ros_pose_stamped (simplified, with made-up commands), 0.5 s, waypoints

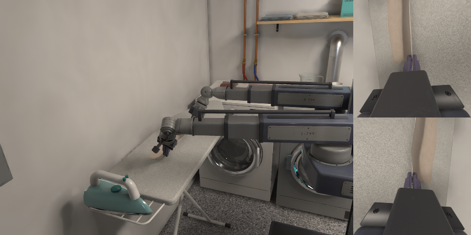R 723 -29 918, 37 39 -84, 92 -3 40, 2. L 729 215 918, 36 -41 -84, -92 2 -40, 2. Camera 137 1220 1596, 42 -82 -39, -90 -43 -8
right_pose: {position: {x: 0.7231, y: -0.0293, z: 0.9183}, orientation: {x: 0.658, y: 0.698, z: 0.283, w: 0.002}}
right_gripper: {position: 0.0022}
left_pose: {position: {x: 0.7289, y: 0.2155, z: 0.9184}, orientation: {x: 0.640, y: -0.714, z: 0.284, w: 0.005}}
left_gripper: {position: 0.0024}

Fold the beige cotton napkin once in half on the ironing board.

right_pose: {position: {x: 0.7166, y: -0.0294, z: 0.9148}, orientation: {x: 0.664, y: 0.698, z: 0.268, w: -0.013}}
right_gripper: {position: 0.0000}
left_pose: {position: {x: 0.7230, y: 0.2163, z: 0.9143}, orientation: {x: 0.646, y: -0.714, z: 0.269, w: 0.021}}
left_gripper: {position: 0.0052}
